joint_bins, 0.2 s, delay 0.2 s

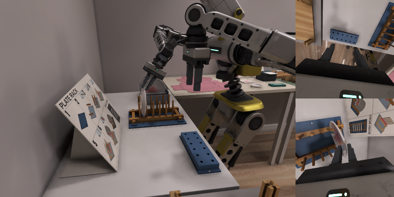R joints 109 14 -109 104 -108 73 6, 484 -5 186, 53 -1 -85, 85 -1 53, 17. L joints 98 70 -72 110 -79 112 38, 378 331 282, 0 0 -100, -8 -100 0, 61. Torso joints 402. Base. Camera 627 855 447, -16 -92 -35, -98 19 -3

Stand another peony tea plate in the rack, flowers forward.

130 133 127 134 136 146 161 40 128 128 128 128 128 128 128 141 128 128 128 128
